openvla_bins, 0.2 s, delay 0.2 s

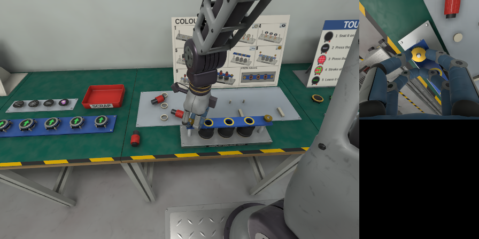R 55 10 561, -1 63 78, 47 -68 56, 20, tips 17 -18 146, 18 18 146, -18 5 141, -18 -5 141. Base. Head -4 51. Camera 546, 0 -63 -78

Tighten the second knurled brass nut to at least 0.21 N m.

124 130 126 128 170 178 11 128 128 128 128 128 128 128 128 128 128 128 128 128 128 128 128 128
